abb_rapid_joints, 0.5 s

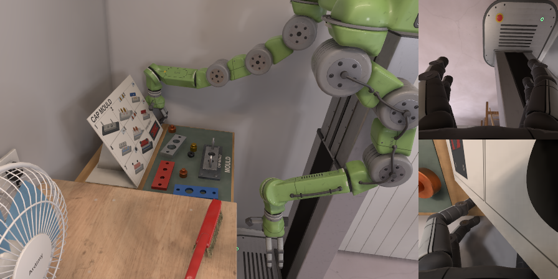R joints 17 45 4 36 145 99 133, 625 -385 820, 0 -9 -100, 100 0 0, 36, tips 18 -27 145, 18 24 146, -18 23 146, -18 -23 145. L joints -8 -67 41 90 156 88 -108, 99 189 696, -17 0 -99, 0 -100 0, 126, tips 18 74 147, 18 -74 147, -18 -74 147, -18 74 147. Torso joints 756. Base. Camera 368 857 1520, -1 -85 -53, -99 -5 10
T_ROB_R: MoveAbsJ [16.8,44.7,3.6,35.8,144.5,99.2,133.2], vmax, fine, tool0;
T_ROB_R: g_MoveTo 35.9;
T_ROB_R: Set_thumb [18.4,-27.5,145.5];
T_ROB_R: Set_index [18.4,24.4,145.6];
T_ROB_R: Set_middle [-18.4,23.4,145.6];
T_ROB_R: Set_ring [-18.4,-23.5,145.3];
T_ROB_L: MoveAbsJ [-8.1,-67.1,40.7,90.2,155.7,87.5,-108.0], vmax, fine, tool0;
T_ROB_L: g_MoveTo 126.1;
T_ROB_L: Set_thumb [18.4,74.0,146.6];
T_ROB_L: Set_index [18.4,-74.1,146.5];
T_ROB_L: Set_middle [-18.4,-74.1,146.5];
T_ROB_L: Set_ring [-18.4,74.1,146.5];
Set_torso [756.4];
Set_base [0.0,0.0,0.0];

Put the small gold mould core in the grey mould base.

T_ROB_R: MoveAbsJ [16.7,44.4,3.8,36.1,144.5,99.3,133.2], vmax, fine, tool0;
T_ROB_R: g_MoveTo 26.7;
T_ROB_R: Set_thumb [18.4,-20.2,146.3];
T_ROB_R: Set_index [18.4,19.5,146.8];
T_ROB_R: Set_middle [-18.4,18.3,146.6];
T_ROB_R: Set_ring [-18.4,-19.2,146.3];
Set_base [0.1,0.0,0.0];
